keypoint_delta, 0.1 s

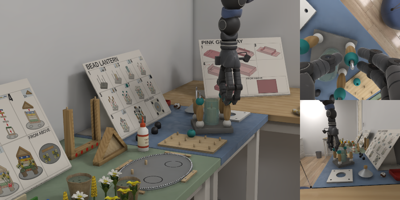R 274 409 1768, -1 100 -3, 25 -3 -97, 29, tips 0 -27 176, 15 24 178, -15 26 178. Base. Camera 538, 0 23 97, 100 2 0

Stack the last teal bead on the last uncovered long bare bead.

R500489500499499505501500497t500500500i500502500m500500500 B500500500
